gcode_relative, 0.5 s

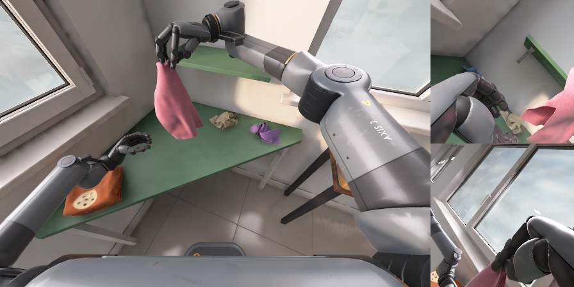R 568 126 1233, -29 58 -76, -33 69 65, 0, tips 11 53 119, 23 43 122, 6 69 124, -13 53 119. L 502 280 959, 26 -96 -7, -97 -26 1, 34, tips 17 -21 124, 26 -72 124, 6 -72 125, -15 -72 121. Base. Head 0 50. Camera 126 0 1406, 64 0 -77, 0 -100 0

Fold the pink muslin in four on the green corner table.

T2 G91 G1 X22.1 Y-38.4 Z-1.5 A-1.8 B-0.6 C-6.0 S30.4
T2 M100 (thumb) 0.1 1.2 0.1
T2 M100 (index) 0.1 1.3 0.0
T2 M100 (middle) 0.0 1.3 0.0
